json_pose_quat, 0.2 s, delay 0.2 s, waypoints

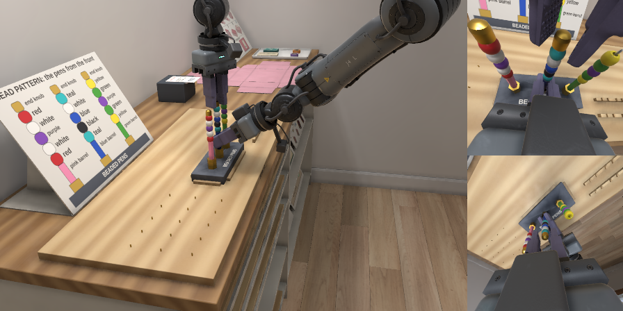R 324 -15 187, 0 0 -100, -55 -83 0, 24. L 324 -15 86, 84 -13 -53, -15 -99 0, 10. Base. Camera 65 935 502, 21 -88 -42, -98 -21 -4
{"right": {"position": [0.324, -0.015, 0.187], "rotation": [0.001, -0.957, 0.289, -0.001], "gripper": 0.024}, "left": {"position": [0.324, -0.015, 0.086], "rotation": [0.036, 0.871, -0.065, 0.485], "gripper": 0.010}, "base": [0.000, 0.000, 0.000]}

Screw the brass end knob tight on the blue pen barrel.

{"right": {"rotation": [0.001, -0.957, 0.291, -0.001], "gripper": 0.009}, "left": {"position": [0.325, -0.015, 0.086], "rotation": [0.035, 0.872, -0.065, 0.485], "gripper": 0.000}}
